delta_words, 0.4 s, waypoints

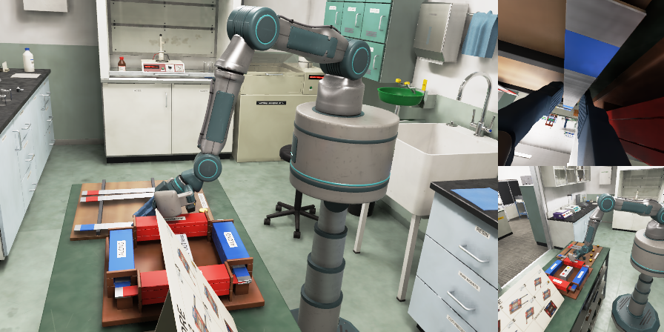R -263 583 1059, -72 67 -17, 23 0 -97, 29. Base. Camera 1492, 2 35 94, 100 -6 0

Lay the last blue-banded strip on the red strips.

R right 1 up 26 tipaway 0 close 29
